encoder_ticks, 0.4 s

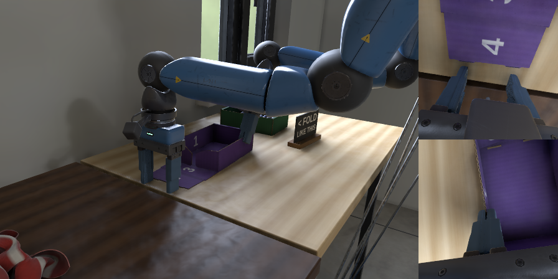R joints -15 0 99 26 -88 114, 439 -16 767, 6 47 -88, 99 -12 0, 1. L joints 3 15 79 -1 -95 -103, 531 241 735, 0 1 -100, -98 18 0, 60. Torso joints 645. Base. Camera 155 820 1061, 39 -86 -32, -90 -43 3
1872,2052,3179,2341,1042,3346,1,2080,2223,2950,2040,972,876,60,645,0,0,2048

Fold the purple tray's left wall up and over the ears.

1872,2053,3178,2341,1042,3346,0,2067,2236,2926,2030,961,888,60,645,0,0,2048
